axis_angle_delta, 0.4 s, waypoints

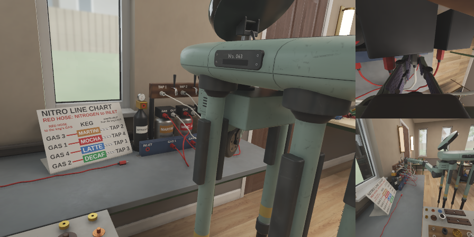R 782 -422 960, 14 -43 -89, 0 -90 44, 19. Base. Camera -335 501 1271, 83 -50 -25, -50 -86 5

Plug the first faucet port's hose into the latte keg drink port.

position: -0.1 0.1 0.0; rotation: -0.21 -0.81 0.54 0.3; gripper: 2.9
base: 0.0 0.1 0.0
